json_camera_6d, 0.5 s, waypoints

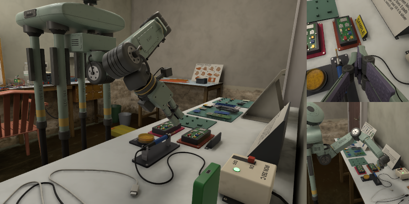R 69 46 602, 57 57 59, 60 19 -77, 0. Base. Camera 289, 3 -98 -21
{"arm": {"position": [0.069, 0.046, 0.602], "rotation": [0.556, -0.796, 0.239, 0.605, 0.189, -0.774], "gripper": 0.000}, "base": [0.000, 0.000, 0.000]}

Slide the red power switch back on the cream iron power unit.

{"arm": {"position": [0.155, 0.062, 0.536], "rotation": [0.834, -0.545, -0.078, 0.045, 0.210, -0.977], "gripper": 0.000}, "base": [0.000, 0.000, 0.000]}
